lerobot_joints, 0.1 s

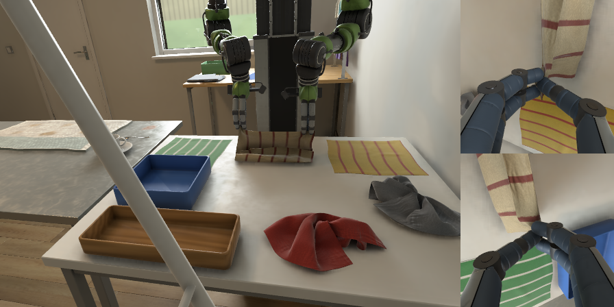R joints -22 -21 110 8 -105 25, 326 -125 130, 38 0 -93, 93 -3 38, 0, tips 0 -5 145, 12 2 146, -12 4 146. L joints -30 -16 103 9 -104 29, 327 90 111, 35 0 -94, -94 3 -35, 0, tips 0 8 144, 12 -1 145, -12 -2 145. Torso joints 810. Base. Camera 1228 40 451, -88 -21 -42, -19 98 -7
{"right_j1.pos": -22.2, "right_j2.pos": -20.6, "right_j3.pos": 109.5, "right_j4.pos": 8.1, "right_j5.pos": -104.9, "right_j6.pos": 24.5, "right_grip.pos": 0, "right_thumb_x.pos": 0.0, "right_thumb_y.pos": -5.1, "right_thumb_z.pos": 144.9, "right_index_x.pos": 11.5, "right_index_y.pos": 2.0, "right_index_z.pos": 146.3, "right_middle_x.pos": -11.5, "right_middle_y.pos": 4.2, "right_middle_z.pos": 146.0, "left_j1.pos": -29.6, "left_j2.pos": -16.4, "left_j3.pos": 103.3, "left_j4.pos": 8.7, "left_j5.pos": -104.3, "left_j6.pos": 29.2, "left_grip.pos": 0, "left_thumb_x.pos": 0.0, "left_thumb_y.pos": 8.4, "left_thumb_z.pos": 144.0, "left_index_x.pos": 11.5, "left_index_y.pos": -1.5, "left_index_z.pos": 145.4, "left_middle_x.pos": -11.5, "left_middle_y.pos": -2.0, "left_middle_z.pos": 145.4, "t1.pos": 810.0, "forward.pos": 0.0, "left.pos": 0.0, "turn_left.pos": 0.0}

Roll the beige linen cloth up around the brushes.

{"right_j1.pos": -20.9, "right_j2.pos": -18.1, "right_j3.pos": 106.5, "right_j4.pos": 7.7, "right_j5.pos": -105.0, "right_j6.pos": 23.2, "right_grip.pos": 0, "right_thumb_x.pos": 0.0, "right_thumb_y.pos": 19.3, "right_thumb_z.pos": 130.1, "right_index_x.pos": 11.5, "right_index_y.pos": -17.0, "right_index_z.pos": 136.0, "right_middle_x.pos": -11.5, "right_middle_y.pos": -14.7, "right_middle_z.pos": 135.9, "left_j1.pos": -28.2, "left_j2.pos": -13.9, "left_j3.pos": 100.1, "left_j4.pos": 8.6, "left_j5.pos": -105.0, "left_j6.pos": 27.7, "left_grip.pos": 0, "left_thumb_x.pos": 0.0, "left_thumb_y.pos": -13.9, "left_thumb_z.pos": 131.3, "left_index_x.pos": 11.5, "left_index_y.pos": 16.1, "left_index_z.pos": 135.6, "left_middle_x.pos": -11.5, "left_middle_y.pos": 14.5, "left_middle_z.pos": 136.4, "t1.pos": 810.0, "forward.pos": -0.1, "left.pos": 0.0, "turn_left.pos": 0.0}
